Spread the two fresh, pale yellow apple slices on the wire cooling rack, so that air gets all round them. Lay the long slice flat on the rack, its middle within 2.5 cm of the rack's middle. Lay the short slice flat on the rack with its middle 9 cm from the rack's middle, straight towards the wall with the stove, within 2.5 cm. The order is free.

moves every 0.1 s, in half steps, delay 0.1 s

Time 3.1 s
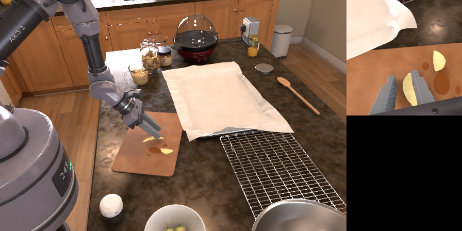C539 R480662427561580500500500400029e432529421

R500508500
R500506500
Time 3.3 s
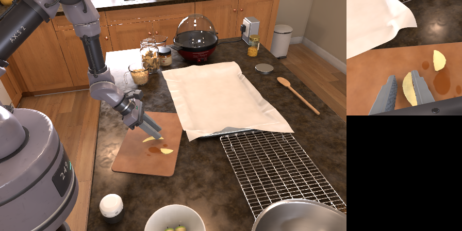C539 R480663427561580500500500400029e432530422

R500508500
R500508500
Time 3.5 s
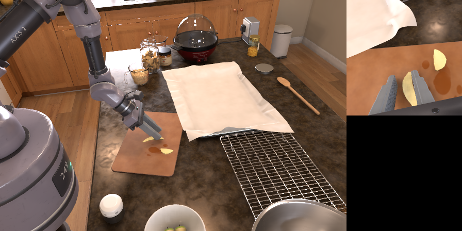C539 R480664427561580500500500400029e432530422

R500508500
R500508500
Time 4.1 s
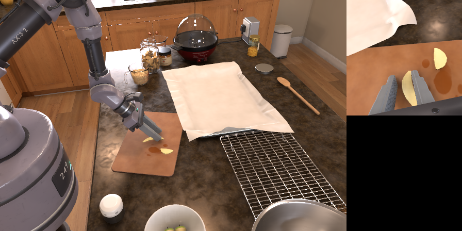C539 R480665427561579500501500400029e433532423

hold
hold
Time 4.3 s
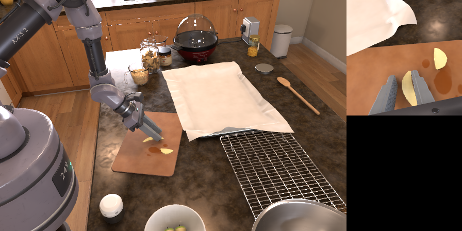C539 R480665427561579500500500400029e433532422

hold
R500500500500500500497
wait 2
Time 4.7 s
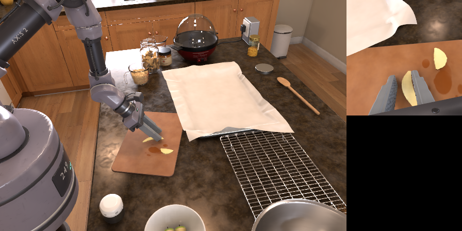C539 R480665427561580500500500400029e433532422

R500500500500500500496
R500500500500500500497
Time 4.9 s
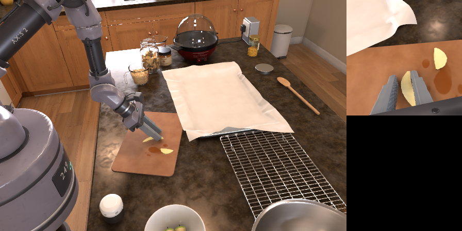C539 R480665427561580500500500400025e433532422

hold
R500500500500500500497
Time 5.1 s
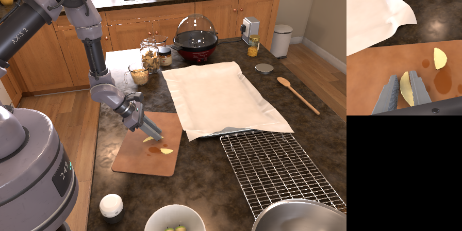C539 R480665427561580500500500400023e433532422

hold
R500500500500500500497
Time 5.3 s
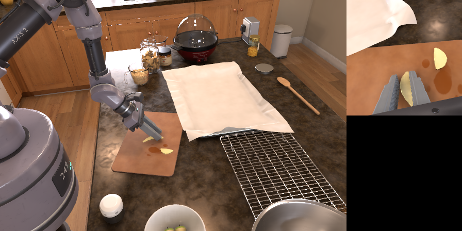C539 R480665427561580500500500400020e433532422

hold
R500498500
R500490500
R500478500
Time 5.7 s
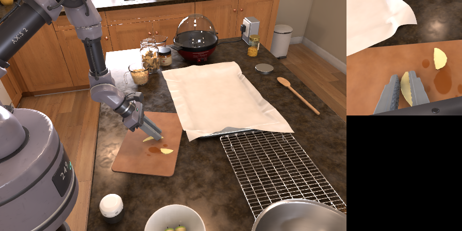C539 R480665427561580500500500400020e433531422

R500464500500500500497
R500460500
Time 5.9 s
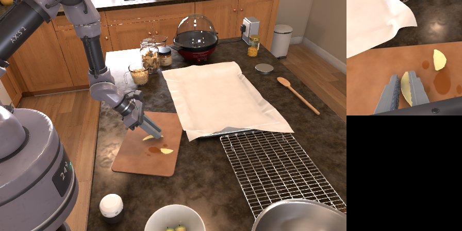C539 R480663427561579500501500400019e432529421

R500476500
hold
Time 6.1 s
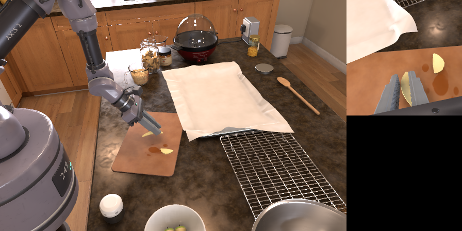C539 R480658428561579500501500400019e430525420

hold
hold
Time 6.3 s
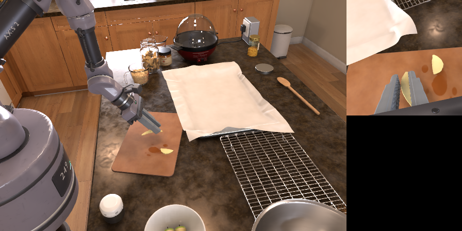C539 R480657427561579500501500400018e429524419

R509490494502502499500
R522480489
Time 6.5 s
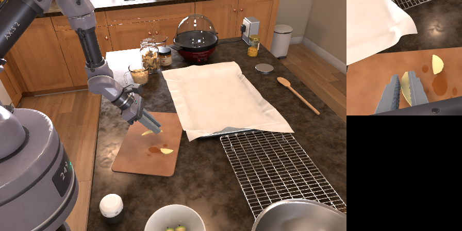C539 R480657427561579500500500400018e429524419

R540464482504504500500
R556452474506506500500
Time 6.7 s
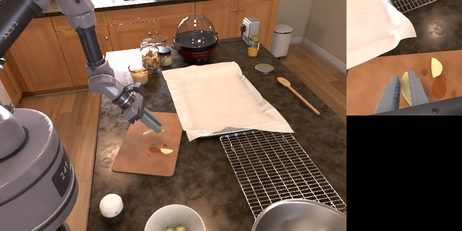C539 R482655426561579500500501400018e430522417

R570456466506506500500
R580468464507506502500
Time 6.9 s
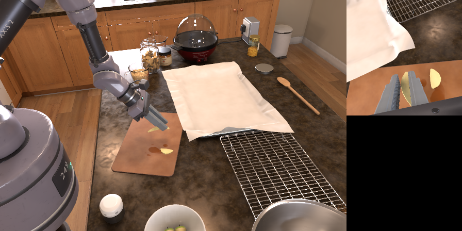C539 R488650424561579501497503400018e430518411

R588482461505506502500
R593492457504504500500
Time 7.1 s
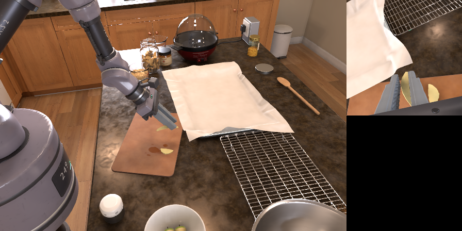C539 R497646420560580502495506400018e433517405

R593498457503500501500
R593500457503498501500
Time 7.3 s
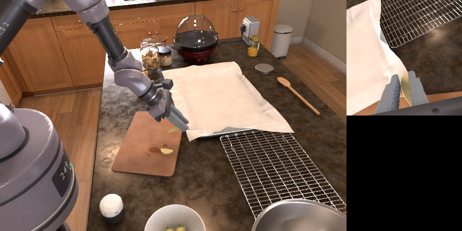C539 R507645415560580502494508401018e437518399

R593500459
R593500457502496499500
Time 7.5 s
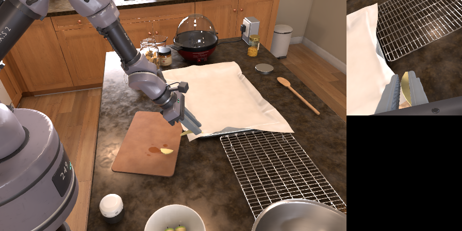C539 R518645410559581504494509401018e441521395

R595498458501492497500
R595498458499492498500
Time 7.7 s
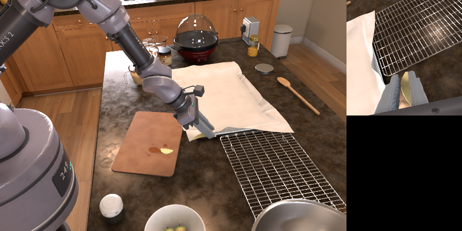C539 R528646405558581505496509401018e445524390

R595498458499490496500
R597498462498490494500
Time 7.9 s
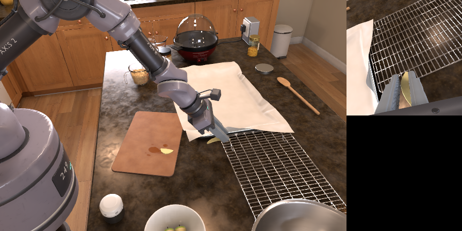C539 R539646400558581507499509400018e449528386

R596502464497488493500
R594508465497488493500
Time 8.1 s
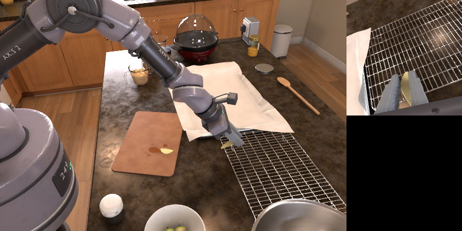C539 R549646395559580509503508400018e453534382

R591522468495488493500
R587536470494486491500
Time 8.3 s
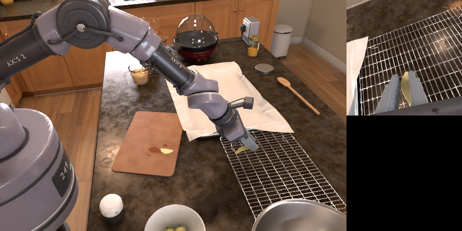C539 R559647391560579510508507401018e457541379

R580546473494488491500
R570548477496488489500
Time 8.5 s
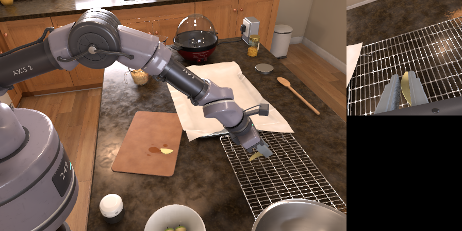C539 R568651387561578512514504401018e461552376

R548544485496490491500
R528536493497494493500
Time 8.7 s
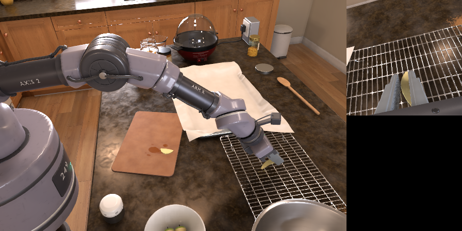C539 R576656383563577513518502402018e464564373

R514524499
R508514503
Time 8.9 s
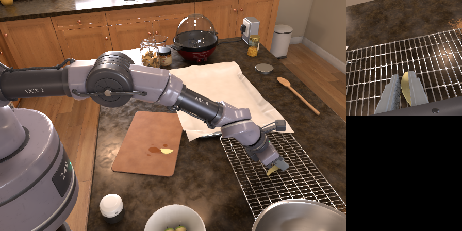C539 R579660382564576514521500402018e464572373

R503508503
R499504503499500498516
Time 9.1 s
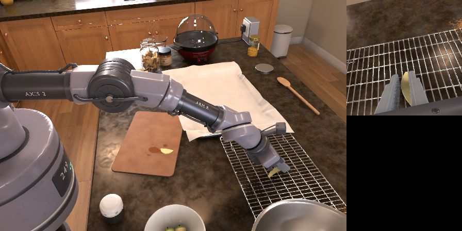C539 R580661382564575514521500402018e464575373

hold
hold
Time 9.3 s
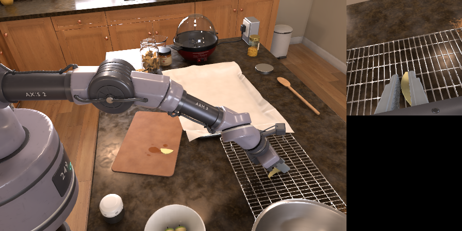C539 R580662382565575514521500402018e464575373

hold
hold
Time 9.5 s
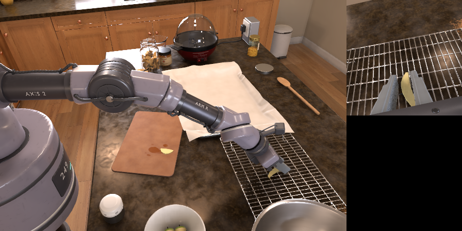C539 R580662383565575513521500402034e464574373

hold
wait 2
R498488501503502501500
